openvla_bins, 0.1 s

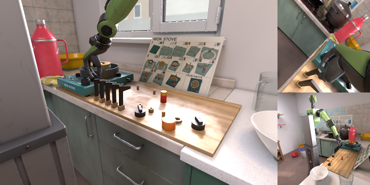R -184 -74 697, 10 88 47, -84 -18 51, 18, tips 15 30 124, 24 63 126, 6 64 125, -10 40 66. Base. Camera 1097, -2 -94 -35

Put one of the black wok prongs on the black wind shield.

129 133 130 128 135 132 44 128 130 128 128 126 128 128 126 128 128 128 128 128 128 128
